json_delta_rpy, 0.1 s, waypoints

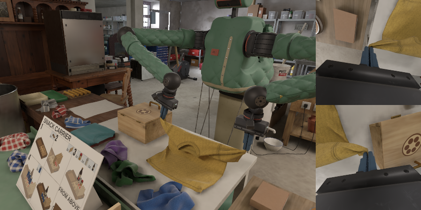R 642 23 171, 4 -24 -97, 15 -96 24, 3. L 577 464 174, 0 0 -100, 15 -99 0, 2. Camera 1325 798 616, -60 -72 -35, -77 63 2

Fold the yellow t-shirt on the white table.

{"right": {"position": {"x": -44.2, "y": -5.2, "z": -43.0}, "rotation": {"roll": -3.1, "pitch": -0.5, "yaw": -0.1}, "grip": 0.02}, "left": {"position": {"x": -44.6, "y": -6.8, "z": -43.8}, "grip": 0.00}}
